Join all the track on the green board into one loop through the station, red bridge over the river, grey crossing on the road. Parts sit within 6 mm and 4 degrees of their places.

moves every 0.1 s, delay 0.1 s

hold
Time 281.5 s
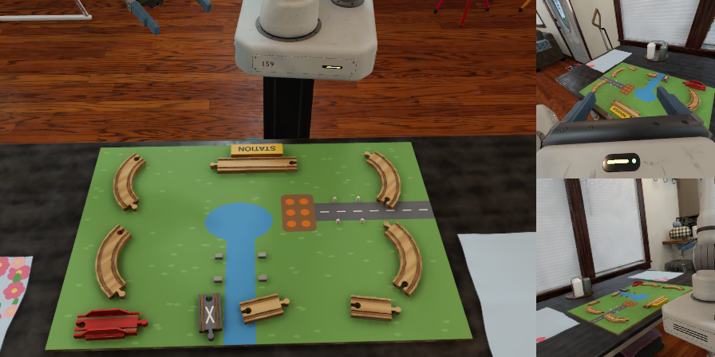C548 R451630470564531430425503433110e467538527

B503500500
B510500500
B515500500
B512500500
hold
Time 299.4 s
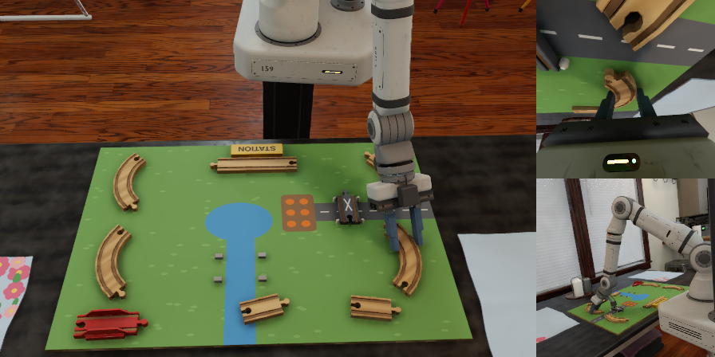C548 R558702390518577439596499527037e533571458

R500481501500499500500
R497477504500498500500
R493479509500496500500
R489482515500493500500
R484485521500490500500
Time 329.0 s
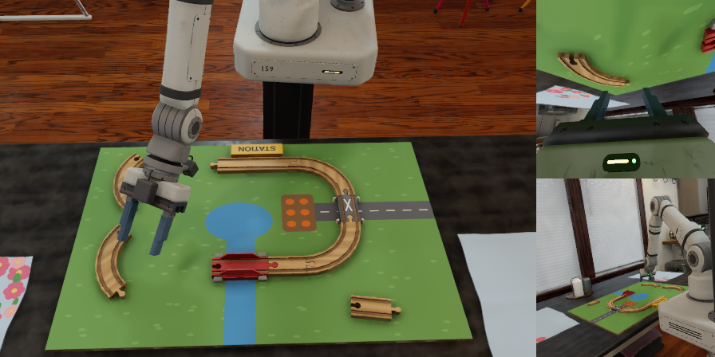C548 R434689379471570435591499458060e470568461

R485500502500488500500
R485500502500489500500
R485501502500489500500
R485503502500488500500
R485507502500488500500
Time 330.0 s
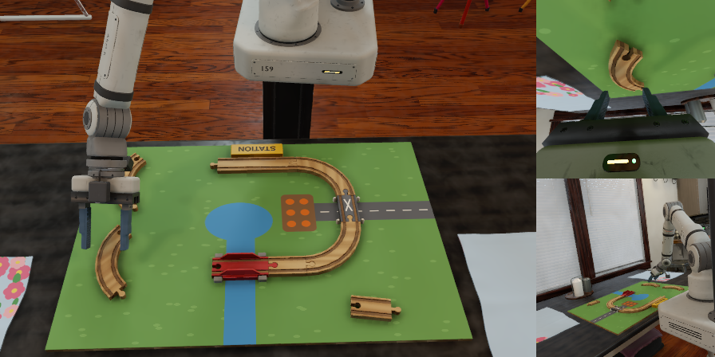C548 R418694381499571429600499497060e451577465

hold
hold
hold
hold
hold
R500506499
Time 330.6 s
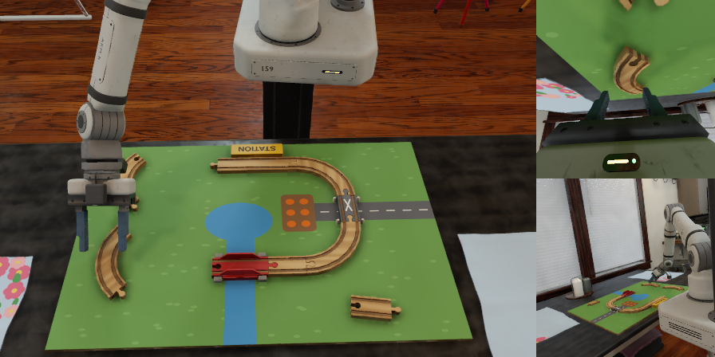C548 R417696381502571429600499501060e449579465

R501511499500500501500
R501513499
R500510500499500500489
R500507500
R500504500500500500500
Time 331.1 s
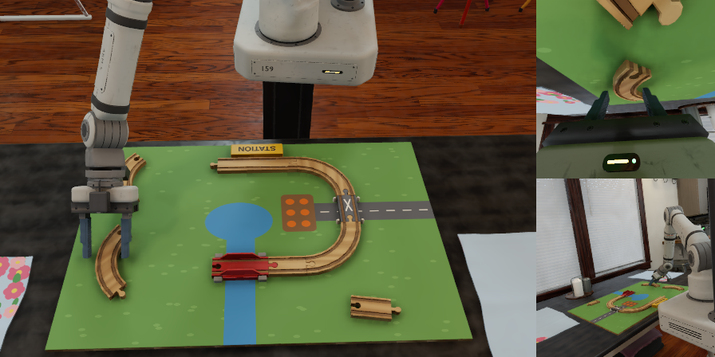C548 R417701381501570429600499501052e448583463

R500501500
hold
R499500500500500500479
R500500500
hold
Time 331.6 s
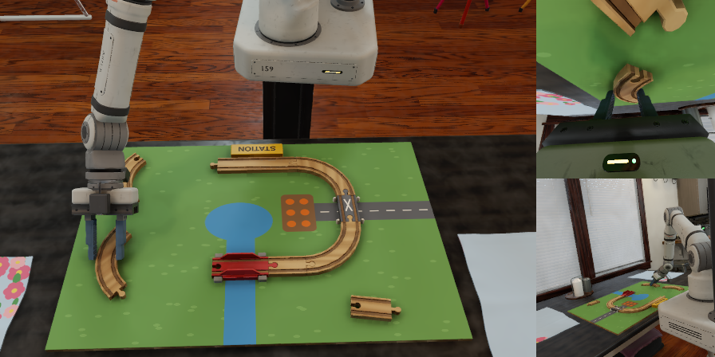C548 R417702381501570429600499501038e448583463

hold
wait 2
R500491500
R501482500
R505477501500497500500
R510479501500494500500
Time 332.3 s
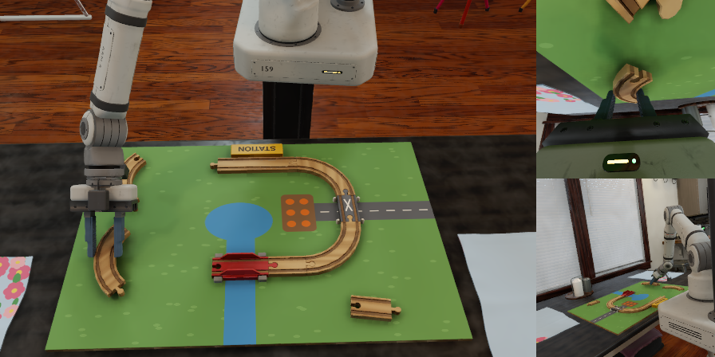C548 R418697381502570429600499501037e449579465

R515482501500490500500
R520486501500487500500
R524490502500485500500
R525493502500484500500
R525496502500483500500
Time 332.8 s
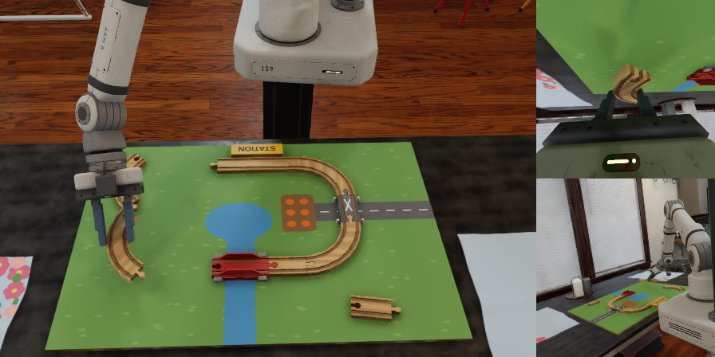C548 R428689381517570431597500523037e452574467

R525500502500483500500
R526503502500484499500
R526506503500484499500
R524509503500484500500
R522512503500486500500
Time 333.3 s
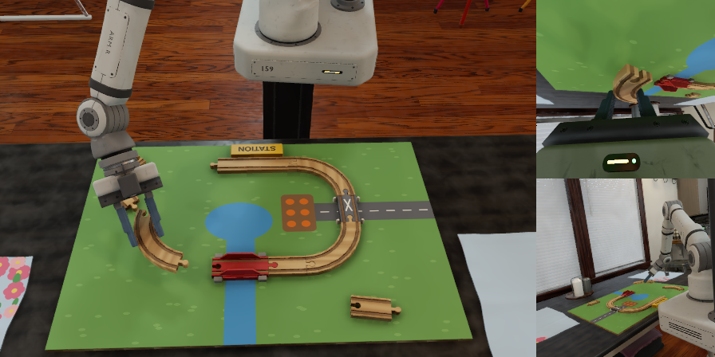C548 R441690383537570439586499551037e453576464

R518514502500489500500
R513514501500491500500
R509511501500494500500
R505508501500497500500
R503504501500498500500
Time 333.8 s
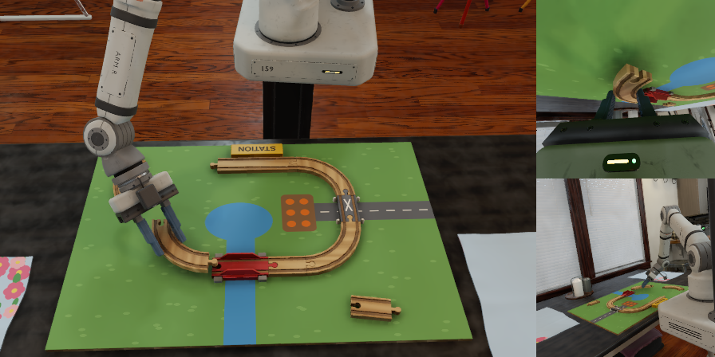C548 R449697384546570446576499565037e452581461

hold
hold
hold
R500500500
R500502500
R500503500
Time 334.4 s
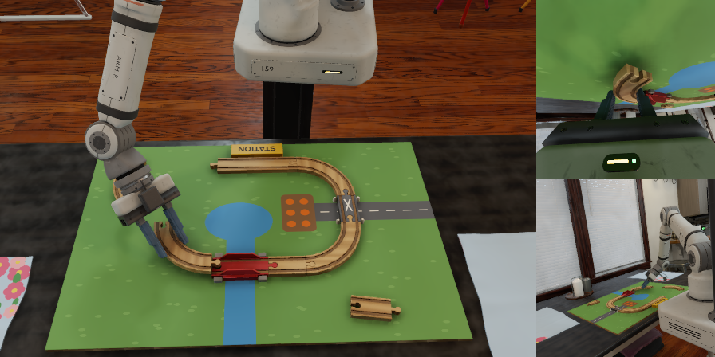C548 R449698384547570447575499566037e452582461

R500504500
R500504500
R500505500
R500505500
R500505500
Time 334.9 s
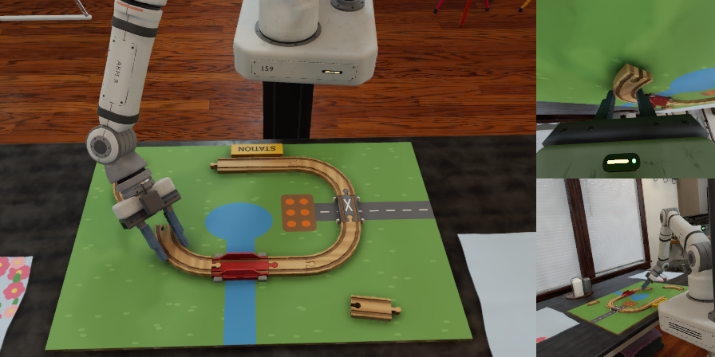C548 R449701384547570447575499566037e452584460

hold
hold
hold
R500500500500500500515
hold
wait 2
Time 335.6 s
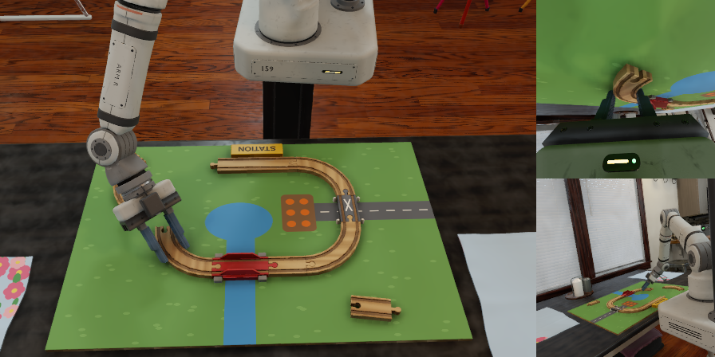C548 R449702384547570447575499566039e451585459

hold
hold
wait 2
R500491501500500500507
R501482500
R509478498500498500500
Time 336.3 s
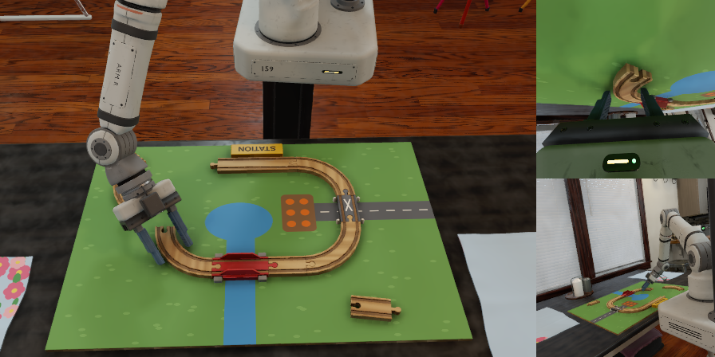C548 R449699384547570447575499566052e452582461

R519480494500496500500
R530484490500493500500
R537486488500491500500
R543490487500490500500
R547493486500489500500
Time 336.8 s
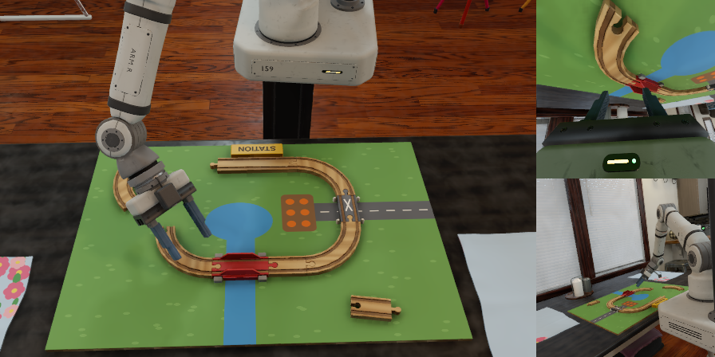C548 R463690380553570453567499574059e462577458

R548497486500488500500
R548499486500488500500
R547500486500489500500
R548500485500489499500
R548500486500489499500
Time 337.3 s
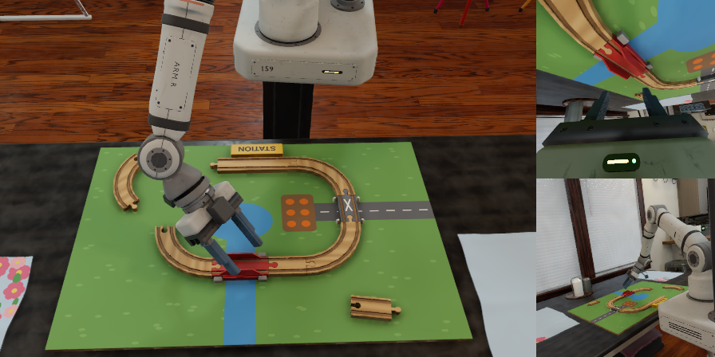C548 R487689373561571464552499586059e472579452

R547500486500489500500
R547499486500489500500
R547500486500489500500
R547502486500488500500
R547503486500488499500
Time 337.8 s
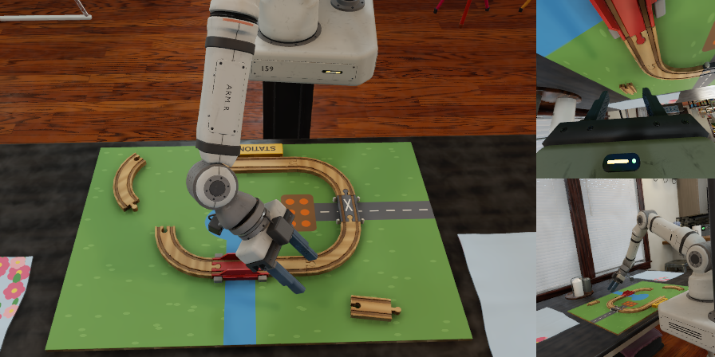C548 R512689366567571477533499594059e485584445

R544506487499490499500
R540509488499491500500
R533510490500492500500
R525510493500494500500
R516508495500496500500
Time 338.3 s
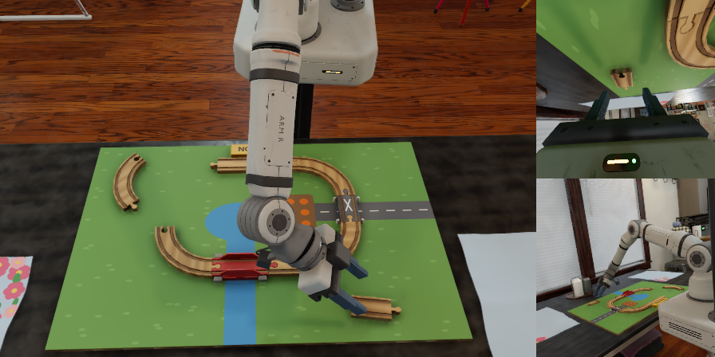C548 R535693359570570491514499599059e497596439

R510505497
hold
hold
hold
hold
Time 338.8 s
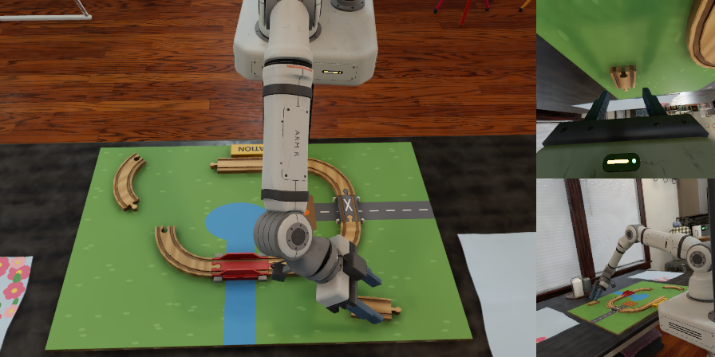C548 R540696358571570493510499599059e499600437

R500505500500499499500
R501510500
R500512500
R500510500500500500489
R500507500
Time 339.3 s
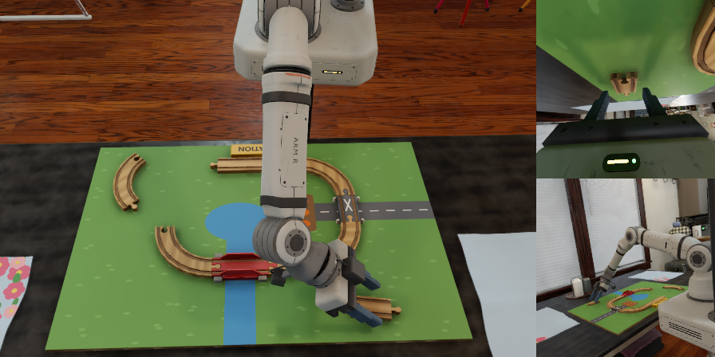C548 R540699358571570494509499600059e499603436

R500505500
hold
hold
R500499501500500500480
hold
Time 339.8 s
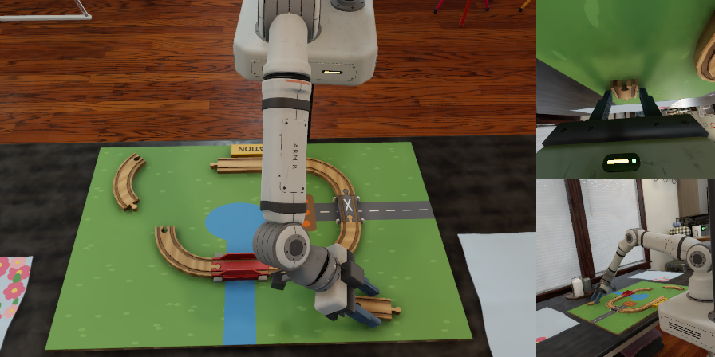C548 R540701358571570494510499600048e499605436

R500500500
hold
hold
hold
R500491501
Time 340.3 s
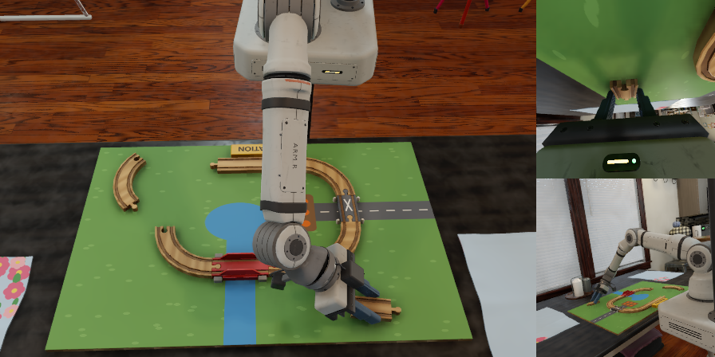C548 R540701358571570494509499600037e499605436

R499482501
R493477504499503500500
R484478508500507500500
R475481513500511500500
R468485516500514500500
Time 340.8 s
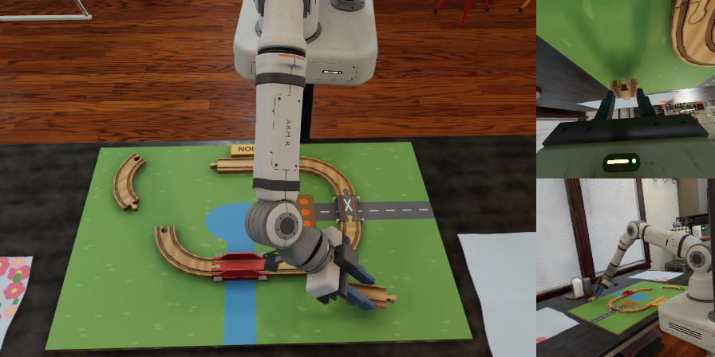C548 R534692361570570487519499598037e496592440

R463490519500516500500
R460494520500517500500
R459497521500517500500
R459499521501517500500
R459499521501517500500
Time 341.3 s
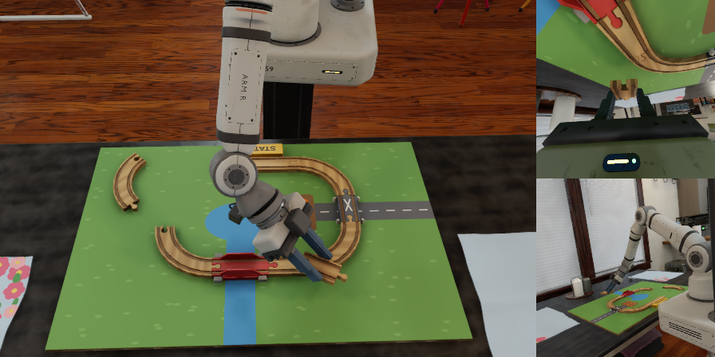C548 R514689370564569467546499589037e488579448

R459499521500518501500
R458500522500518501500
R458500522500517500500
R458500521500517500500
R458500521500518500500
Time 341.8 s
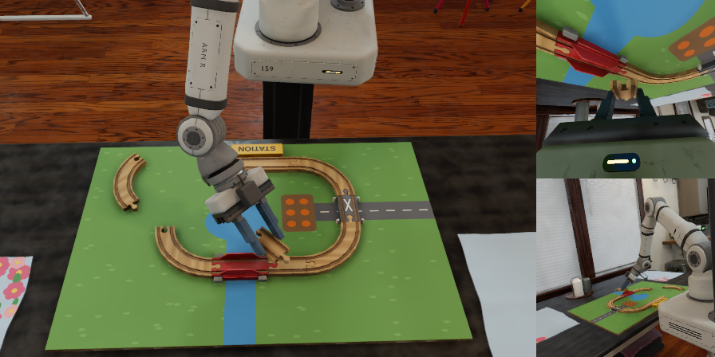C548 R492688381550570449572499569037e478569457

R458500522501518500500
R457500522501518500500
R458500522500518500500
R458500522500518500500
R457502522500517500500
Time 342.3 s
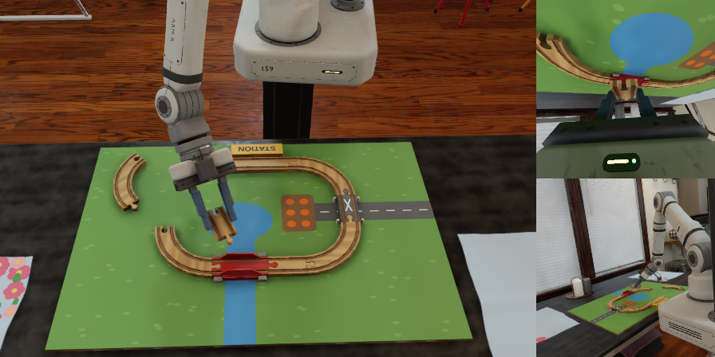C548 R469689393530570435591499541037e469564466

R457506522500517500500
R460510521500517500500
R464513520501516501500
R470514516501513501500
R477514513500510500500
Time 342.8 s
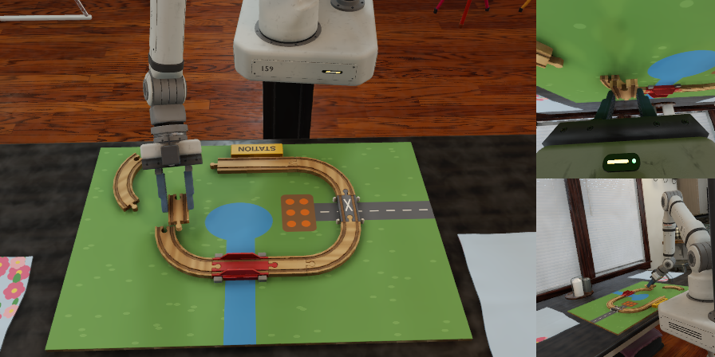C548 R447693404509570430599499512037e460564471

R485511508500506500500
R491508505500504500500
R496504502
hold
hold
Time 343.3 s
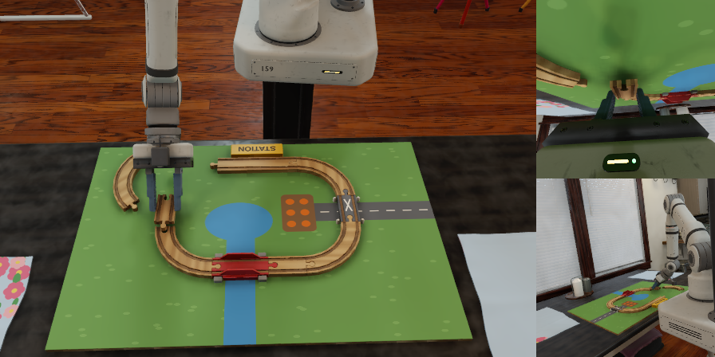C548 R441698407503570429600499503037e455568471

hold
R500501499
R500502499500499501500
R501503500
R501503501
R500505500
R500506500
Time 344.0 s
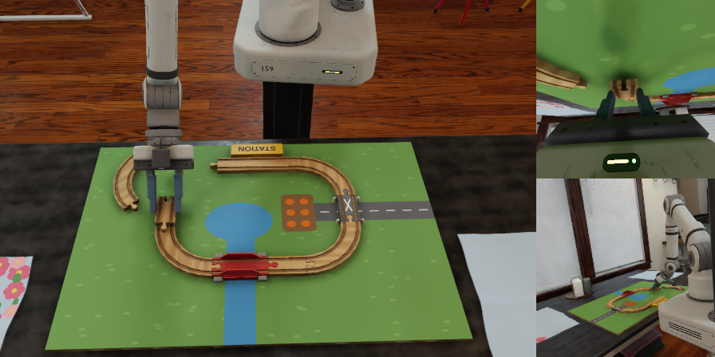C548 R441699407503570429600499504037e455569470

R500506500
R500504500
R500502500
hold
hold
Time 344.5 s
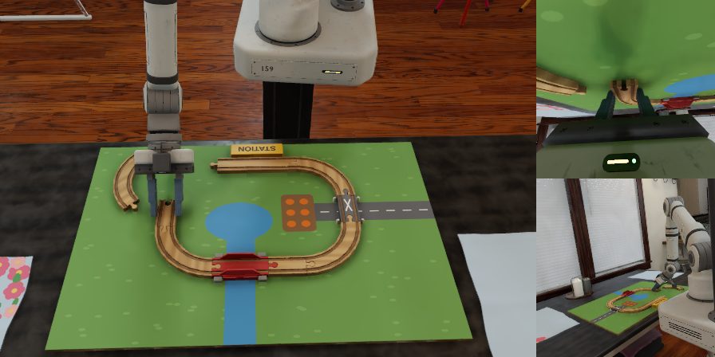C548 R441702407503570429600499504037e454571468

R500500501500500500515
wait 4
R500500500
hold
hold
R500491500500500500508
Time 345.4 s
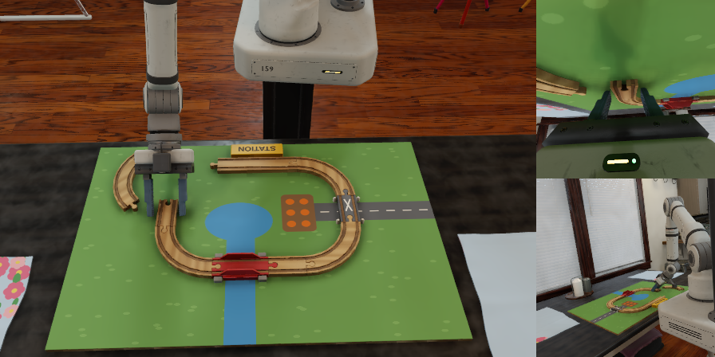C548 R441702407503570429600499504052e454571469

R499482501
R494478505
R488480510501499500500
R480483515502498500500
R475487519503497500500
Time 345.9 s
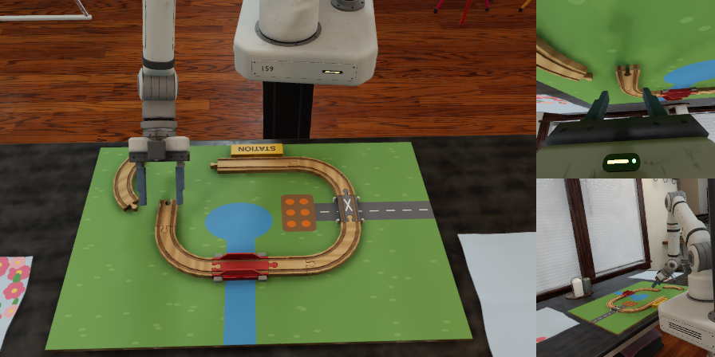C548 R439694409504571429600499505060e455564474

R471493522504497500500
R468498524504497500500
R470504523504497500500
R472509521503497500500
R478511518503498501500
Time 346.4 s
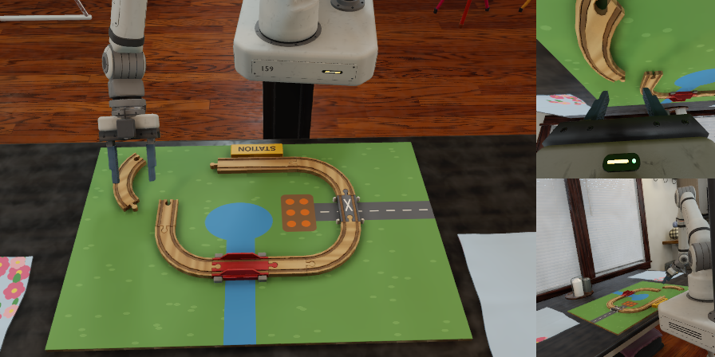C548 R424691420508575434599499510060e447562484

R483511514502498501500
R489508509
R493506505
R497503502501500500500
hold
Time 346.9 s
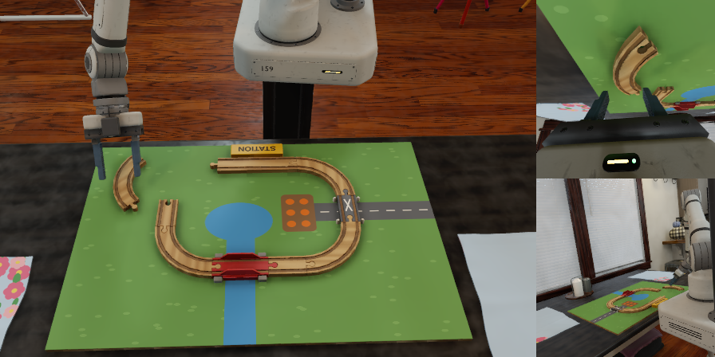C548 R415696427509577437599499513060e440566487

hold
hold
R501505500
R501511500
R500512500
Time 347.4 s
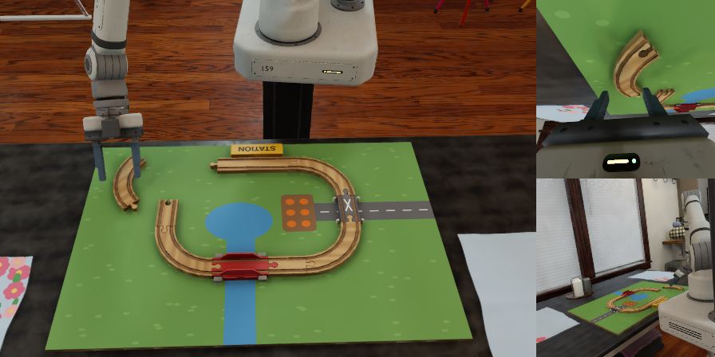C548 R415698427509577437599499513060e439568486

R500510500500500500488
R500507500
R500505500
hold
hold
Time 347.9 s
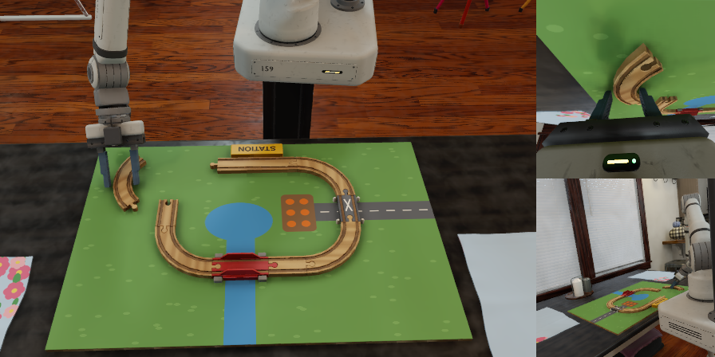C548 R415702427509577437599499513048e438571485

hold
R500500500500500500480
hold
hold
hold
hold
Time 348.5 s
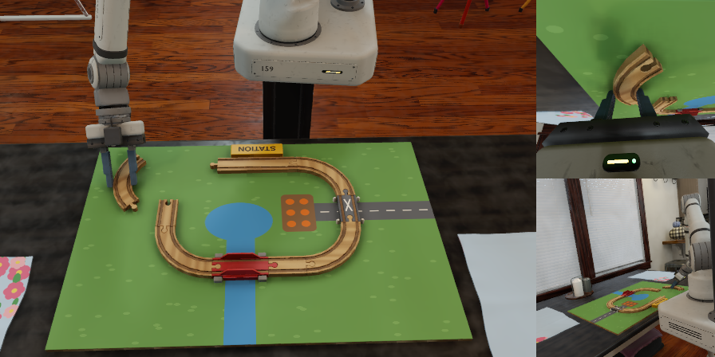C548 R415702427509577437599499513038e438571485

hold
R500491500
R501482500
R505477501500503500500
R509479501500506500500
R513482501500510500500
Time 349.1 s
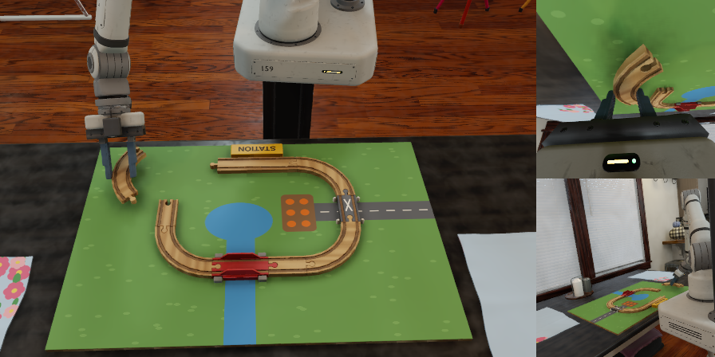C548 R417694427506577437600499509038e443564487

R516485502500512500500
R518489502499513500500
R519494502500514500500
R518497502500514500500
R519499503500514500500
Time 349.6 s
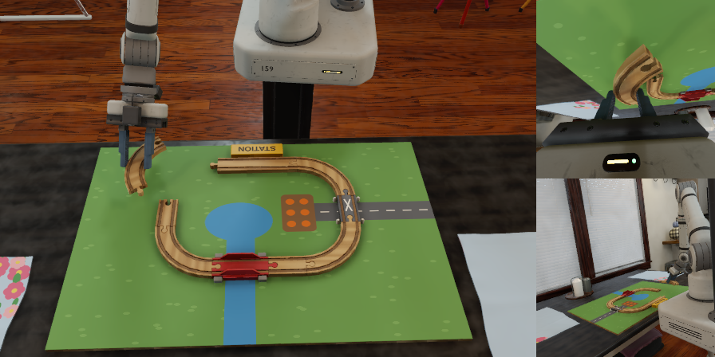C548 R426689428491577437599499484038e454556487

R519500503500515500500
R519500503500515500500
R520502503500515500500
R520505504500515500500
R519510504500515500500
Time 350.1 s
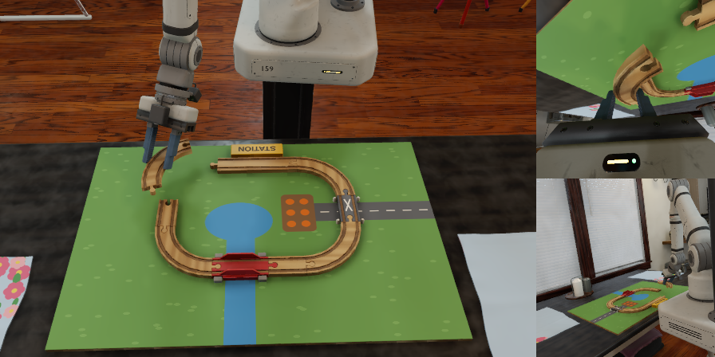C548 R436690430475577442592500461038e462554483

R518513503500515500500
R515515503500512500500
R512514503500509500500
R508511503500506500500
R505508501500504500500
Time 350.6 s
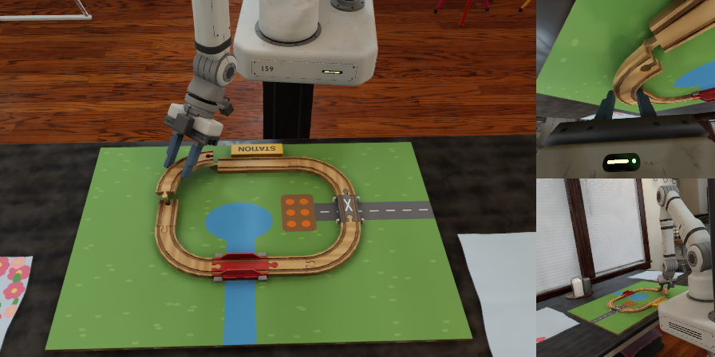C548 R444697432463577449581500442038e469558472

R502504500
hold
hold
R500500500
hold
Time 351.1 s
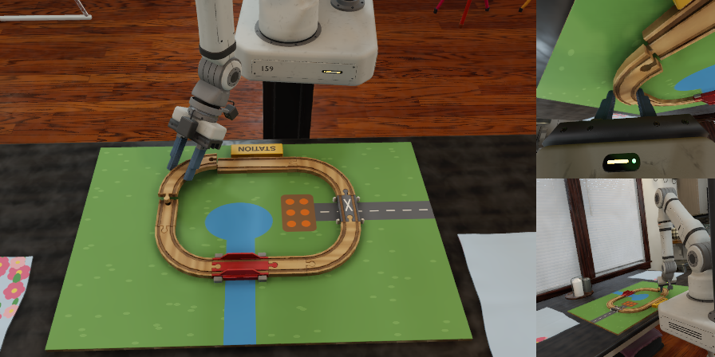C548 R445698432462577449580500440038e470560469

R500501500
R501502500
R501504500
R500504500
R500505500
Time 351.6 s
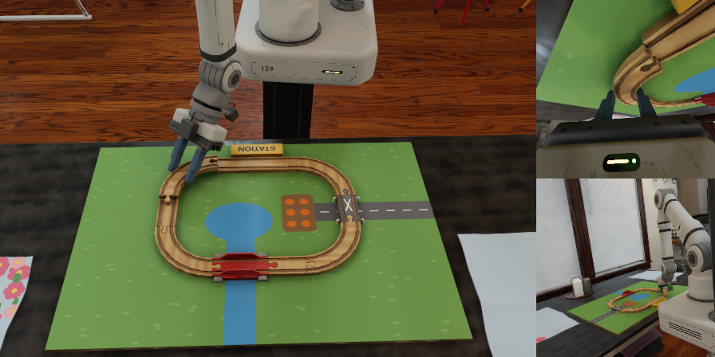C548 R445700432462577450580500440038e470561468

R500506500
R500506500
R500504500
hold
R500501500
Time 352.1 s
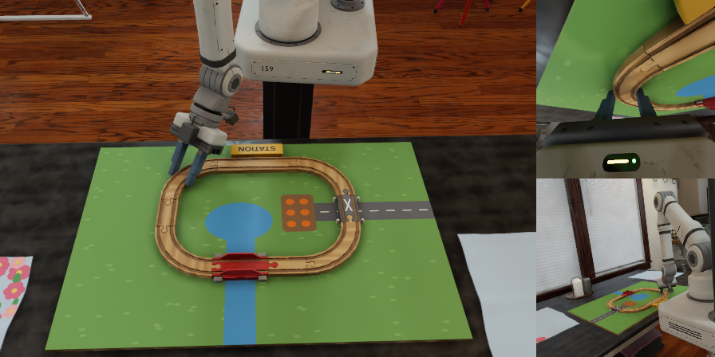C548 R445702432462577449580500440038e469564466

hold
hold
R500501500500501500514
hold
hold
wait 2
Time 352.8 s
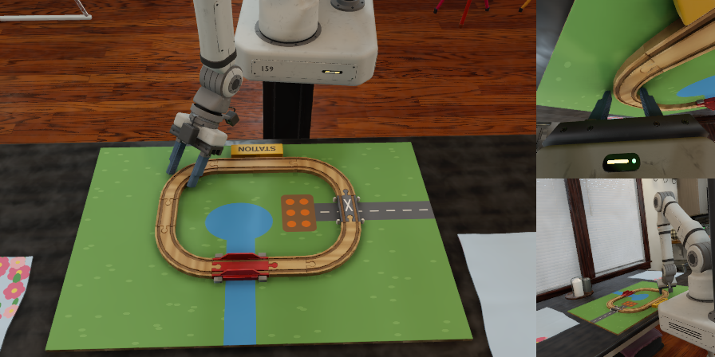C548 R445702432461577450579500439051e469564466

hold
R500495500500500500509
R500487500
R500478500500500500540
R500471500500500500540
R500466500500500500540
